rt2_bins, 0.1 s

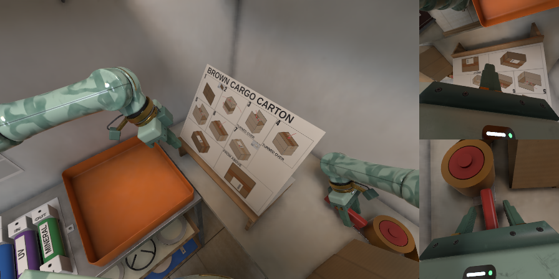R 371 -461 25, -48 -45 -75, -69 72 0, 60. L 433 129 280, 11 -44 -89, 97 25 0, 0. Base. Head 5 49. Camera 110 7 672, 66 6 -75, 9 -100 0

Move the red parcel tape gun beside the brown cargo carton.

0 127 128 127 128 128 128 116 128 128 128 128 128 128 255 128 128 128 128 128
